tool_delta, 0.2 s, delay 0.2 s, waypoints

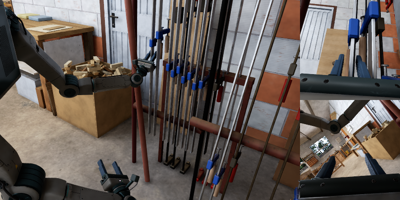R -158 690 723, -47 -21 86, 65 57 50, 70. L 32 366 1317, 46 -60 66, 82 0 -57, 28. Camera 1406, 2 46 89, 100 -3 0

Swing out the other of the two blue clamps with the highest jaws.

R500500500500500501500 L502500499500500500500
